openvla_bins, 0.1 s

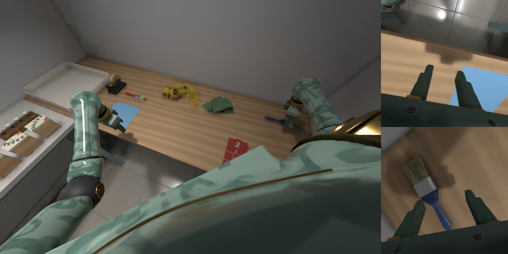R 528 -39 680, 27 58 77, -61 72 -33, 68. L -349 8 621, 4 44 90, -93 -31 19, 38. Base. Head -25 58. Camera 645, 0 -53 -85

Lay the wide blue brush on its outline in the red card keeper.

140 127 137 121 119 115 157 129 119 129 130 133 137 88 128 128 128 128 128
